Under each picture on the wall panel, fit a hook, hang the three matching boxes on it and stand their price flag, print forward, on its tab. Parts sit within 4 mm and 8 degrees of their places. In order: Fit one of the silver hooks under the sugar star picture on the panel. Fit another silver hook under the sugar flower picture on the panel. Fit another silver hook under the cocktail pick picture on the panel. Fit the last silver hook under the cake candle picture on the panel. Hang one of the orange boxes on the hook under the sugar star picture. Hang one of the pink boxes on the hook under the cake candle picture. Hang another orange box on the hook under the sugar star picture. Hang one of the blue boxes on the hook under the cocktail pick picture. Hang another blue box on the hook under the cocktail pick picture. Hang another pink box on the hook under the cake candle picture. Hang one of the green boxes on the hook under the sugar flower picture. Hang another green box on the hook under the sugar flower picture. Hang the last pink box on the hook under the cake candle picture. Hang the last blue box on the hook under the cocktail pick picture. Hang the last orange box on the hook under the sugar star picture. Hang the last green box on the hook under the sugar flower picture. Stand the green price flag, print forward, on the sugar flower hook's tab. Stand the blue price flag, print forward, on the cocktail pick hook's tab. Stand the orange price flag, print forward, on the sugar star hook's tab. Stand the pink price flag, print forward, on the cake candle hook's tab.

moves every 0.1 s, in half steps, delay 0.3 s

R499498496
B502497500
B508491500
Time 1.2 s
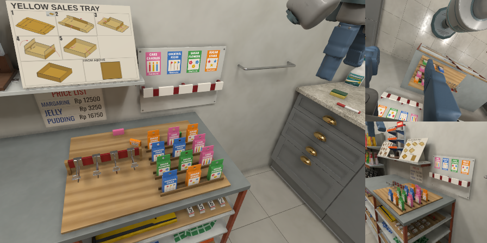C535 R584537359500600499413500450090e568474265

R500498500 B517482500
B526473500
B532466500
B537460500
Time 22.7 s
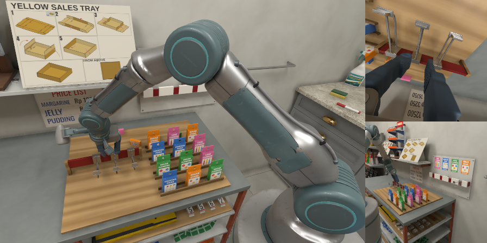C535 R435646400489594533406501465034e510526349

hold
hold
hold
hold
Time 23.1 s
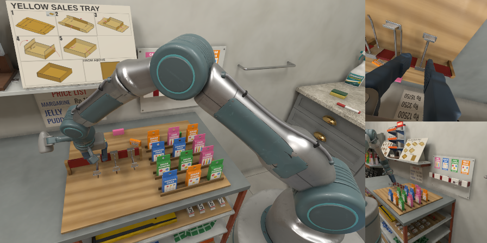C535 R424649392489594532406501465034e505531346

hold
R506498501
R507498503
hold
hold
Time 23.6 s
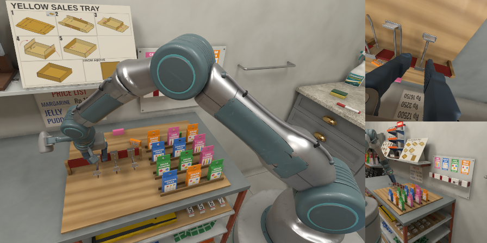C535 R424649392488594532406500465034e505531346

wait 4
R504520502
R503544505498500501500
R503558505
R503556505
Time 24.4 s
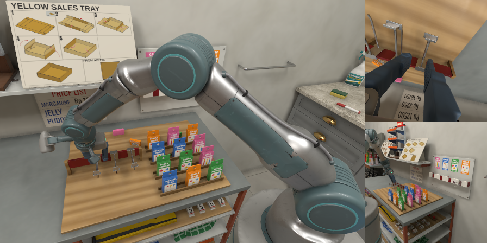C535 R424649393488594532406500465034e505531347

R505546504
R507530503
R507514503
R506508501
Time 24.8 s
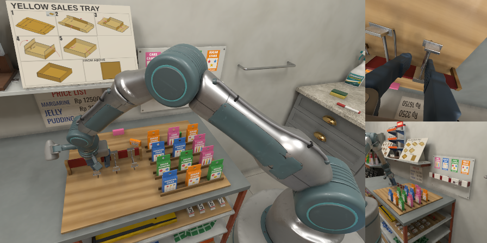C535 R425660394488594532406500465034e502538349

hold
hold
R503496501501500502466
hold
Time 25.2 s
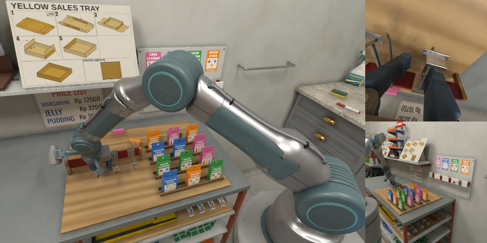C535 R425665395488594532406500465034e500540350

hold
hold
hold
hold
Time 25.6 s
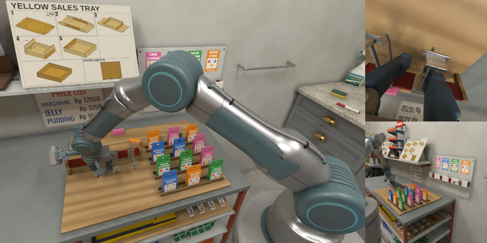C535 R425666395488594532406500465032e500540350

R502492499
R502466499
R506436501
R521420513
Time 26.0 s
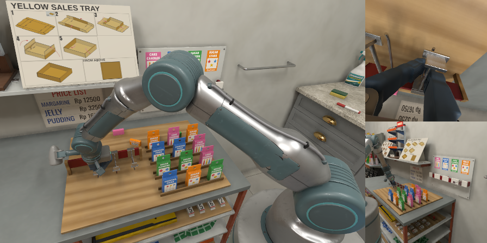C535 R425666395488594532406500465003e500540350

R539420527
R558424543
R569430553499502498500
R575436558
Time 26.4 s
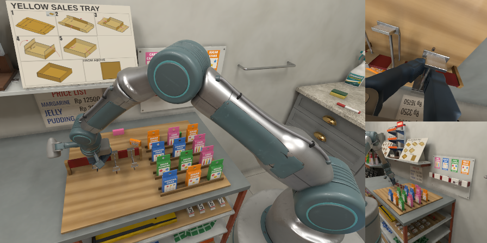C535 R426657395487594532406499465003e505533349

R578440559
R582446558
R585454559
R589466561
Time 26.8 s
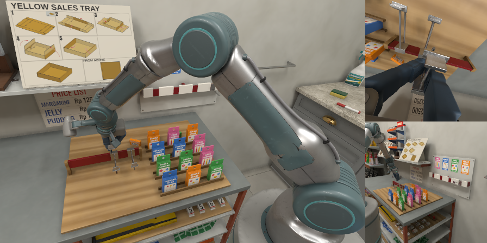C535 R440640406488594532406499465003e516520353

R591476564
R593488563
R594498562
R594502562
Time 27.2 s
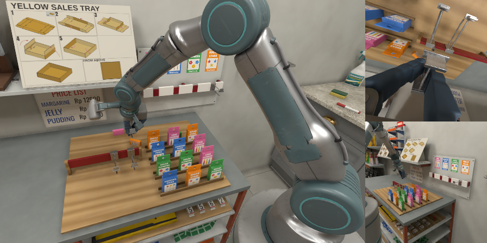C535 R458631419488594531406499465003e529511357

R594506565501500497500
R590504570
R585502573
R583498577
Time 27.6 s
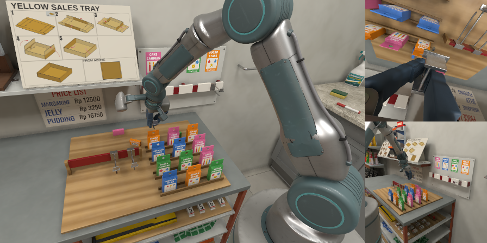C535 R478630433487594531406499465003e540507363

R578494580
R572492586
R566490588501502497500
R561486591
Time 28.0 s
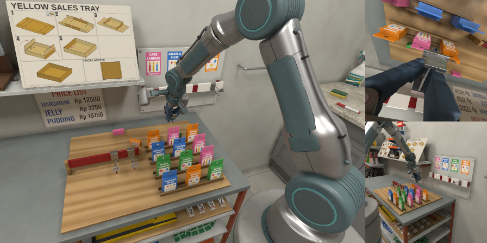C535 R497631449488594531406500465003e548507371

R558482594
R556480595
R556482595
R556482595502500499500
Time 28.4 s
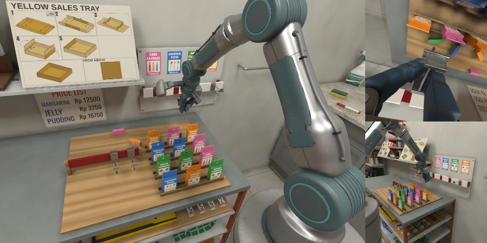C535 R510630465489595530406500465003e554511380

R554482594
R547484589
R537486581502500499500
R520492562501500497500
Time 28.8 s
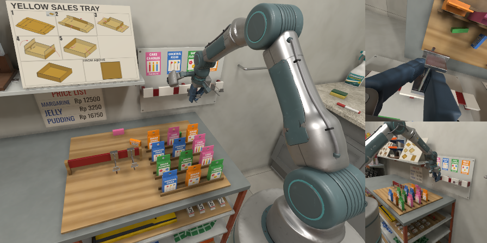C535 R524627489489595530406501465003e559519391

R501498538
R496498515
hold
hold
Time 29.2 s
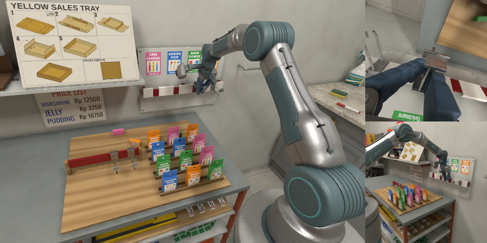C535 R532624505490595530406501465003e563529401

hold
hold
hold
hold
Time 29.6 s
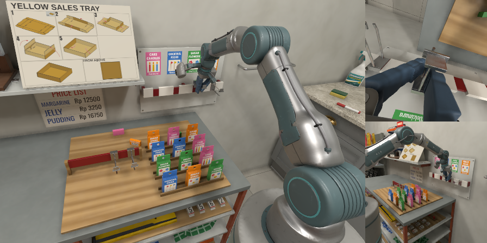C535 R531625509491595530406502465003e562532402

R498498497
R497498495
R497496495
hold
R499496496
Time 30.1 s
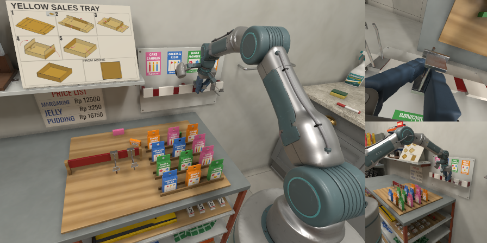C535 R531625509491595530406502465003e562532402

hold
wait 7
R498498501
R498500504
R498500504
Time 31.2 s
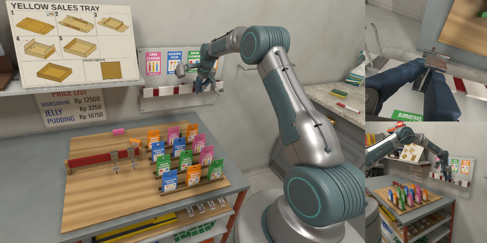C535 R531625509491595530406502465003e562532402

R496498505
R497502502
R499510498
R499516498
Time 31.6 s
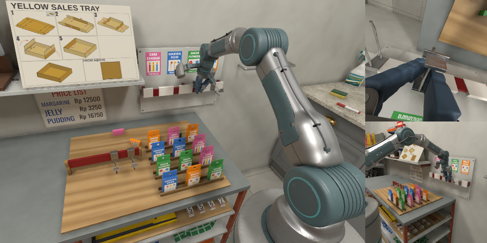C535 R530625510491595530406502465003e562533403

R499520498
R499512498
hold
hold
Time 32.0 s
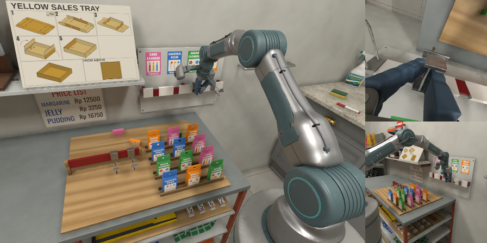C535 R530628510491595530406502465003e561535404

R499508498502500499500
R501518497503500501518
R501514497
R501500497
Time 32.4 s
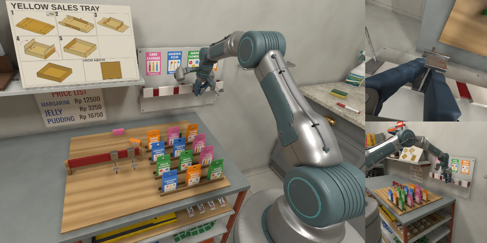C535 R530630510491595530406502465003e561535404

hold
R499492496
R497470485
R494444473
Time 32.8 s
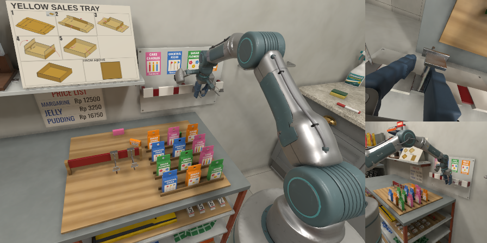C535 R530633510490594531406502465024e561536404

R489420462
R482412452500500500510
R468418437
R453436423497500499500
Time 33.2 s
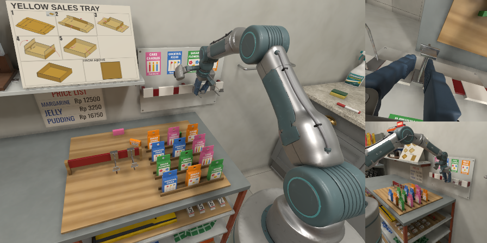C535 R530627508490594531406502465024e561531402

R451460410
R456484399496500498500
R462500393494500499500
R463508395493500500500
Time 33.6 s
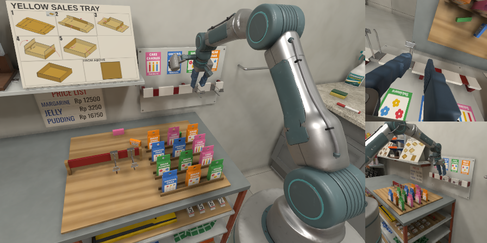C535 R523611495490594531406502465034e560518390

R458516398
R450522404496500501500
R442528409
R434532416
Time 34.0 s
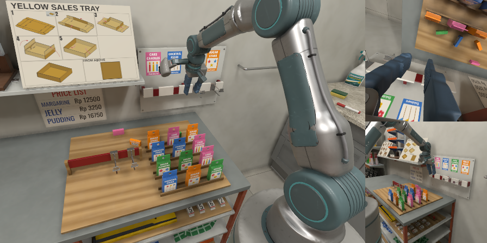C535 R514610474491595529406502465034e558507377

R429536423497498499500
R427538426
R426540429498500501500
R426538429
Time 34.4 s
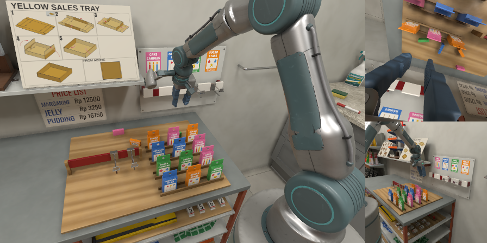C535 R499617452491596527406501466034e553504369

R425538428497500502500
R425538428
R426538429
R428538428
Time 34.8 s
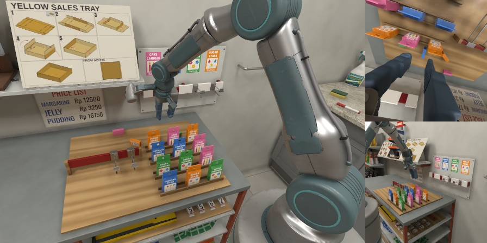C535 R485625439492596526406501465034e543506365

R426538429
R427536431
R427538431
R429538430498498501500
